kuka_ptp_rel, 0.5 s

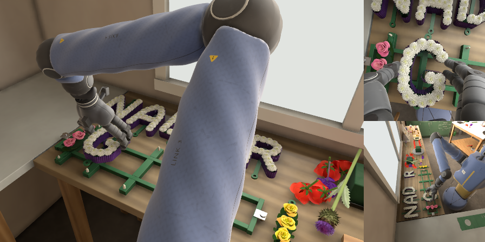R joints 129 12 -114 106 -70 12 -77, 763 48 80, 34 -7 -94, -20 -98 0, 104, tips 0 -68 177, 15 58 178, -15 59 178. Torso joints 451. Base. Camera 59 -315 683, 80 14 -58, 19 -98 2

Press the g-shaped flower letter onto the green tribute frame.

PTP_REL {A1 -1.24, A2 -0.65, A3 -0.44, A4 0.10, A5 0.21, A6 -1.09, A7 0.57}
GRIP(88.9)
SET_thumb({thumb_x 0.0, thumb_y 3.8, thumb_z -1.1})
SET_index({index_x 0.0, index_y -2.1, index_z -0.9})
SET_middle({middle_x 0.0, middle_y -3.2, middle_z -0.1})
